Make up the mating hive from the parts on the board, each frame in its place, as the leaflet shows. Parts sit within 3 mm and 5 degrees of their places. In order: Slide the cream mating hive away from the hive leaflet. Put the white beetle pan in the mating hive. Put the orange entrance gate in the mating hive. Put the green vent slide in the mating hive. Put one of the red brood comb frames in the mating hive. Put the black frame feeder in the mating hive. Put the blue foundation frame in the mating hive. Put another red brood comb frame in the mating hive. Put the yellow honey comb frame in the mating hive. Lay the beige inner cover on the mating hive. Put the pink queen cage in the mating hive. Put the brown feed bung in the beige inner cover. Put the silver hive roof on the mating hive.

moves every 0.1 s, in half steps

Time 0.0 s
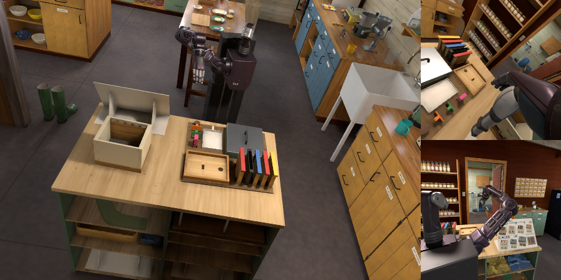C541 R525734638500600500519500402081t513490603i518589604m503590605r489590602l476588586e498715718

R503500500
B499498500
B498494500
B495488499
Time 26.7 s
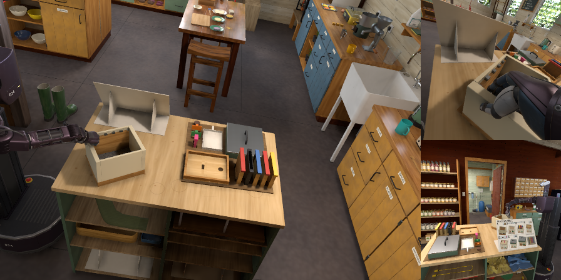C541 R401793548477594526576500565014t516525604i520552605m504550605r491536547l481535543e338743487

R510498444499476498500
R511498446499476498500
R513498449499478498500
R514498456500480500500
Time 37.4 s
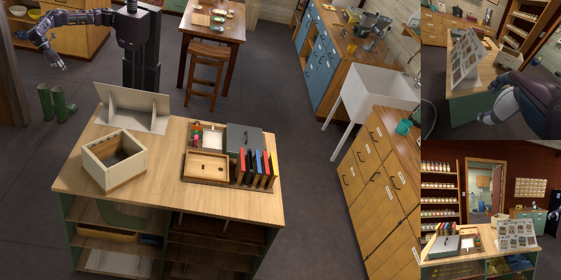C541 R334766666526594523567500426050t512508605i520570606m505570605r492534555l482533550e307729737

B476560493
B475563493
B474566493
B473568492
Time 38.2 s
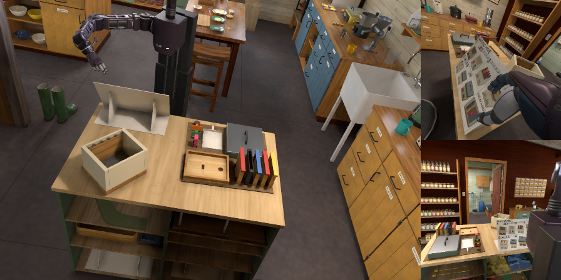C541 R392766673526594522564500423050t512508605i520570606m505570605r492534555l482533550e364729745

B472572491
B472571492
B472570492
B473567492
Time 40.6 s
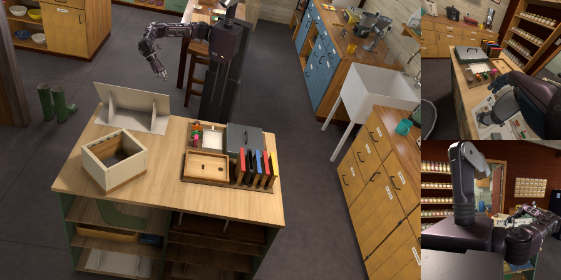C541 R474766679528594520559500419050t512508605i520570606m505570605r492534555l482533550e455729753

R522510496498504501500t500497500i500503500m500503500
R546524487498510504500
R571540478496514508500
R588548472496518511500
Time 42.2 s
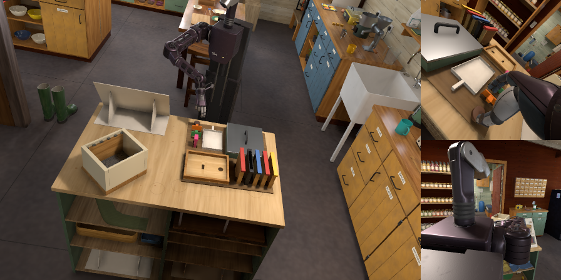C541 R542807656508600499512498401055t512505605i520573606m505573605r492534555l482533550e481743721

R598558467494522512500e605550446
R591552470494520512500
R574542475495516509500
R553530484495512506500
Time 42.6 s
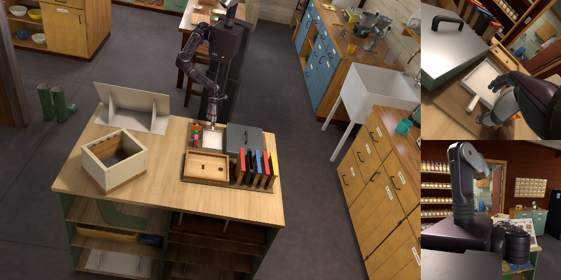C541 R558816650501600496500496400055t512505605i520573606m505573605r492534555l482533550e501753712

R527516492e538526496
hold
hold
R501500502
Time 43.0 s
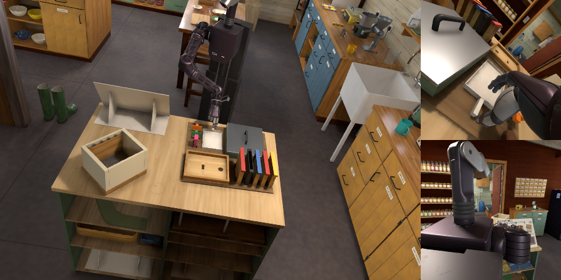C541 R560818650500600495498495400055t512505605i520573606m505573605r492534555l482533550e506756712

hold
hold
R500514500501502502500e505518506
R500528500e510540513
R500536500e511548517
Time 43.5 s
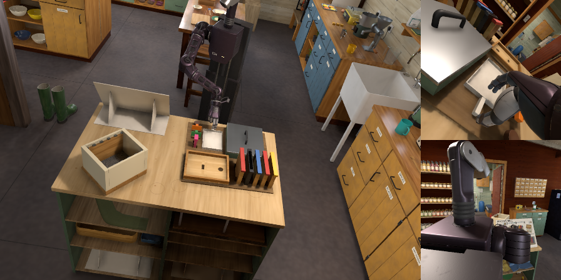C541 R560821650500600495497495400055t512505605i520573606m505573605r492534555l482533550e507760713

R500534500e511546517
R500530500e509534515
R501524502e509526511
R501514502
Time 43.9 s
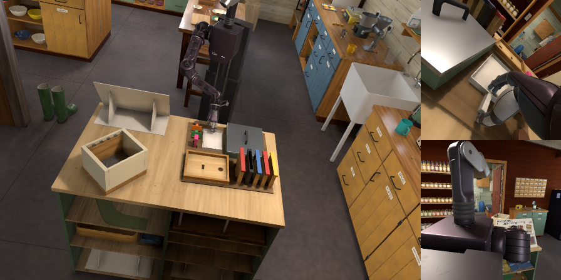C541 R560827649500600495497495400055t512505605i520573606m505573605r492534555l482533550e509767716

R501506502498500501500
R501500502
Rt500505500i500496500m500495500
hold
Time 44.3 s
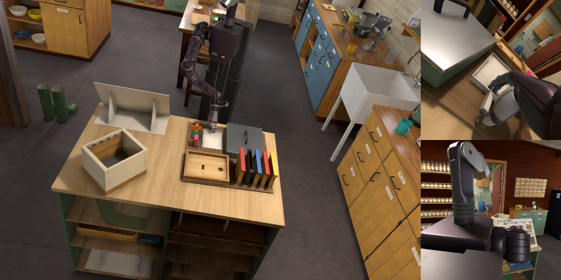C541 R560828650499600495497495400054t512506605i520573606m505573605r492534555l482533550e509768716

Rm500495500
Rt500504500i500496500m500495500
Rt500504500i500496500m500495500
Rt500504500i500495500m500495500
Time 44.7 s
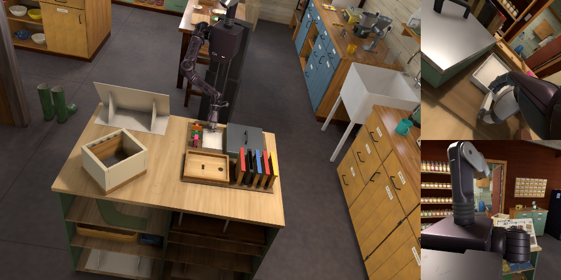C541 R560828650499600495497495400043t513511605i520567606m505566605r492534555l482533550e509768716

Rt500504500i500495500m500498500
Rt500499500i500495500m500501500
Rt500501500i500499500m500499500
Rt501511499i500495499m500494499r500500499l501500499
Rt502522496i499491498m500490497r500500497l501500498
Rt502527493i499487497m500488496
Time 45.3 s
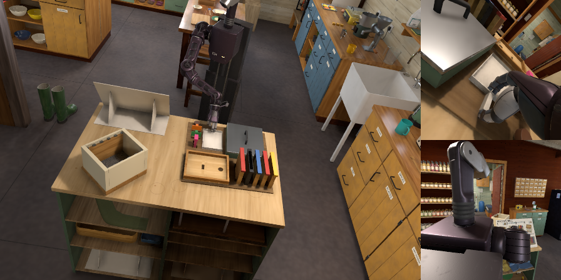C541 R560828650499600495497495400039t513513605i520564605m505564605r492534554l482533549e509768716

Rl501500498
Rt502527493i499486497m499487496r500500498l500500498
Rt502526493r500500498
Rr500500498l500500498
hold
Rr500500498l501501498
R501488502
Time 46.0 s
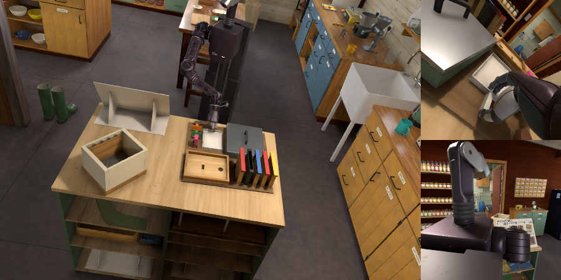C541 R560828650499600495497495400037t513514605i520564605m505564605r492533550l482533545e509768716

R501470502e492496499
R498444504r500501498l500501499
R493424511
R488408517
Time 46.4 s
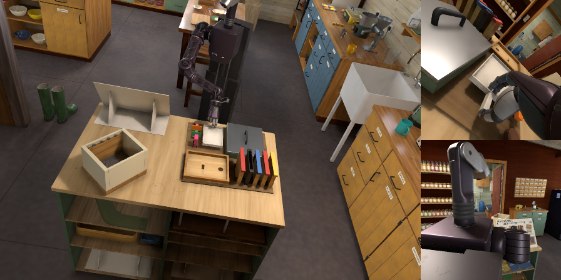C541 R560820650499600495497495400037t513514605i520564605m505564605r492534548l482534544e505765716

R482400522e454438490
R481398525e451408485
R481400525e456388483
R484414522e466390489
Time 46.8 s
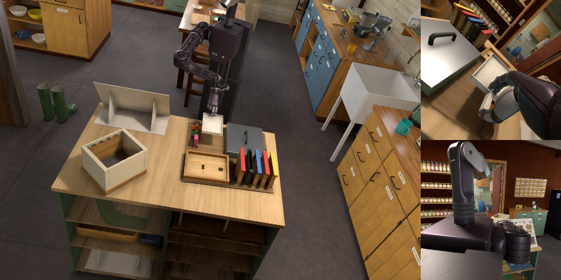C541 R556798655499600494498494400037t513514604i520564605m505564605r492534548l482535543e496749713

R488434517e478412494
R494458512e490444497
Re499472498
hold
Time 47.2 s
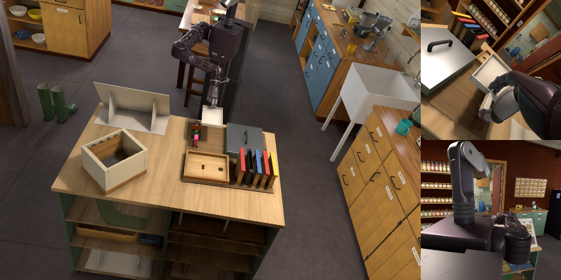C541 R553789657499600495497495400037t513514604i520564605m505564605r492534548l482535543e493736712

hold
hold
hold
B500498501
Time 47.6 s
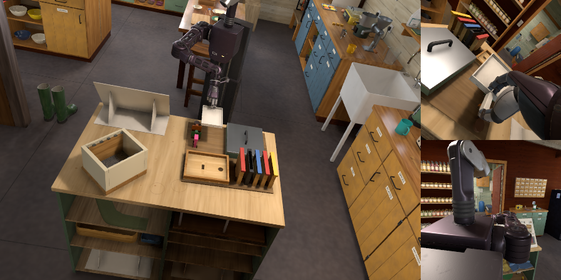C541 R554789657499600495497495400037t513514604i520564605m505564605r492534548l482535543e493736712

B500495504
B499491507
B499486510
B499482512
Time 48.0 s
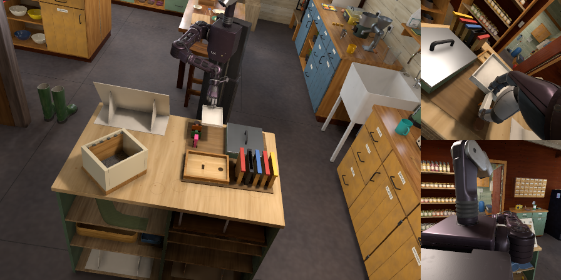C541 R553789659499600495500495400037t513514604i520564605m505564605r492534548l482535543e492736713

B499478515
B498475518
B498471521
B498467523
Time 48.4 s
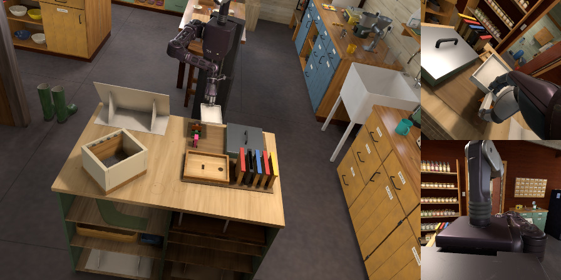C541 R550789663499600495505495400037t513514604i520564605m505564605r492534548l482535543e486736713

B498463526
B497461528
B497457531
B497454533
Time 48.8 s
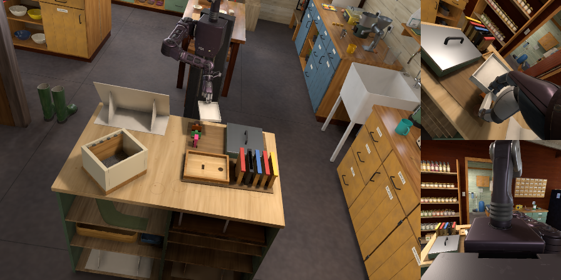C541 R545789669500600495513495401037t513514604i520564605m505564605r492534548l482535543e478736714

B498450535
Rt501526493m500487496r500501499l500500499 B498447537
B497444540
B497442542
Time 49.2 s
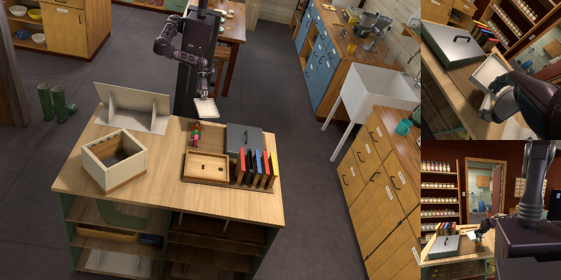C541 R537789677500600495524495403037t512514604i520564605m505564605r492535547l482535543e466736714

B497439544
B498437544
B497435546
B497432548
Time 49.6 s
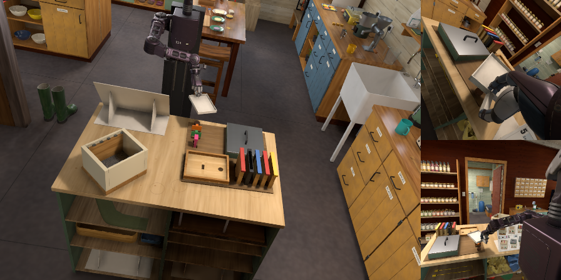C541 R527789685501600495536495407037t512514604i520564605m505564605r492535547l482535542e452736712

R498498501 B497432549
B498429550
B498428551
B497427552
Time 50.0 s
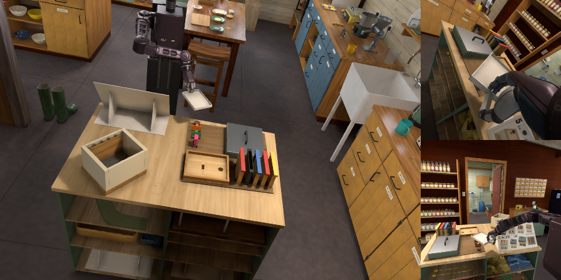C541 R515789692502600495549495413037t512514604i520564605m505564605r492535547l482535542e437736708

B497425553
B497426553
B498424554
B498424554
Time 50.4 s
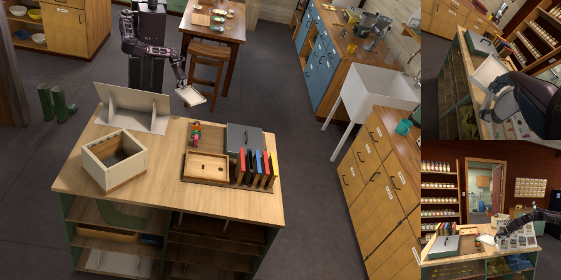C541 R501789697503600496562495422037t512514604i520564605m505564605r492535547l482535542e422736702

B497423554
B497424554
B497425554
Rt503526493i498486497r499501500 B498425553
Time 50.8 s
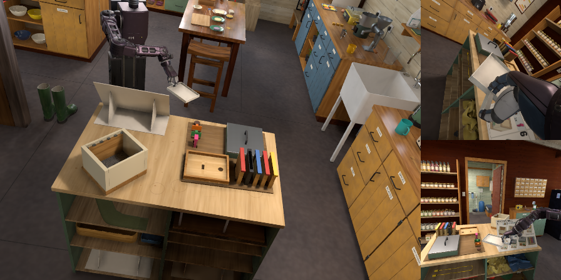C541 R486789701503600496574495432037t512514604i520564605m505564605r492535547l482535542e407736693

B497427552
B497426553
B497428551
B498430549
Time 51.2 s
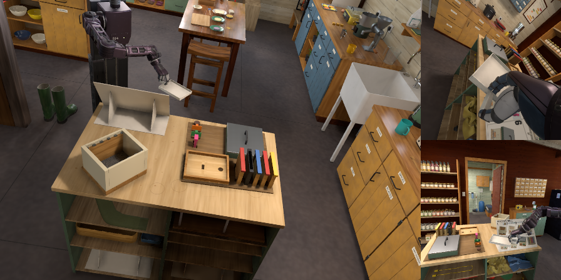C541 R472789702504600497583495444037t512514604i519564605m505564605r491536547l482535542e395736682

B498432549
B497433548
B497435546
B497437544
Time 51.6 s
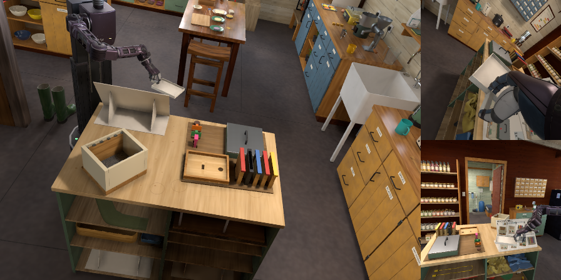C541 R459789701504600497590495456037t512514604i519564605m505564605r491536547l482535542e385736670

B498439543
B497442542
B497445539
B497447538
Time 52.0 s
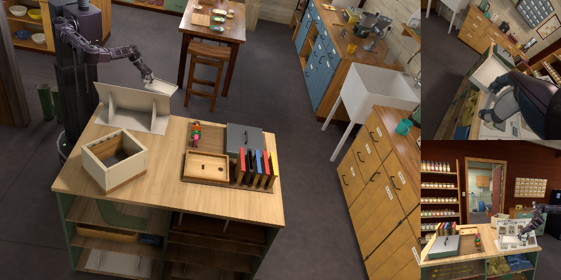C541 R448789698504600498594495467037t512514604i519564605m505564605r491536547l482535542e378736660

B498450535
B498454533
B498457531
B498461528
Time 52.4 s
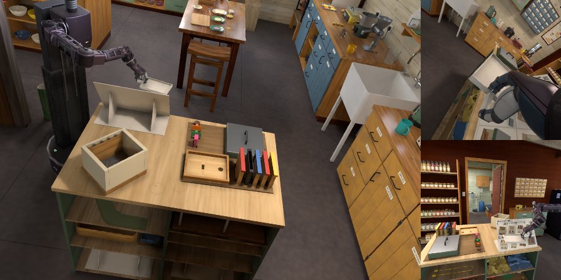C541 R439789695505600498597495476037t512514604i519564605m505564605r491536547l482535542e373736650

B498464526
B498467523
B498471520
B498475518
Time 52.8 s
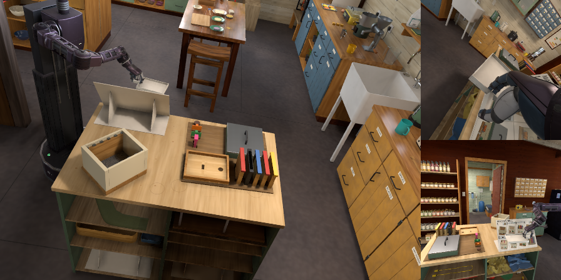C541 R434789693505600499598495482037t512514604i519564605m505564605r491536547l482535542e370736643

B498479515
B498483512
B499487509
B500491507
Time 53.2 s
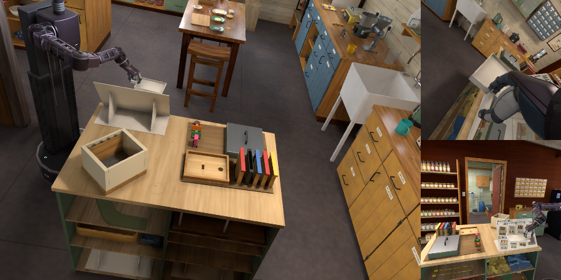C541 R431789692505600499599495485037t512514604i519564605m505564605r491536547l482535542e369736639

B500495504
hold
hold
hold
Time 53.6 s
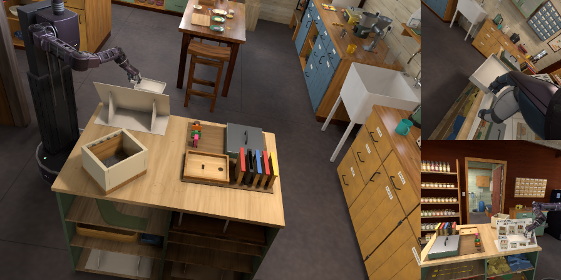C541 R431789692505600499599495486037t512514604i519564605m505564605r491536547l482535542e369736639

hold
R498474501e502462499
R498446501
R500412503e500408503
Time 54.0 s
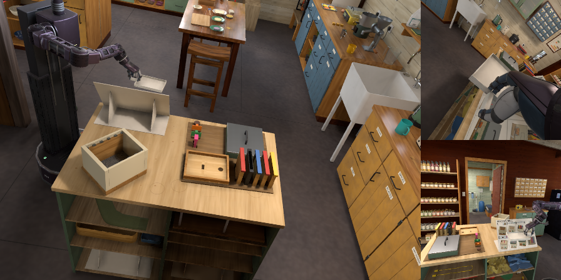C541 R431782692505600499599495486037t512514604i519564605m505564605r491536547l482535542e369730638

R497396502e492396503
R491384492499502498500e481384502
R482390476500506500500e466406486
R467412447500510500500e449414471
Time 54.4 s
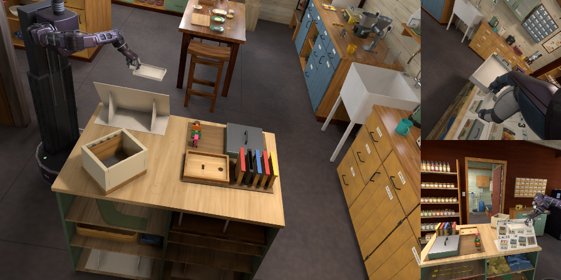C541 R429763689505600498599495484037t512514604i519564605m505564605r491536547l482535542e365710638

R453440423500514500500e432422459
R445470406500518500500e424440451
R441490401500520500500e425474442
R439500398500522500500e424494438
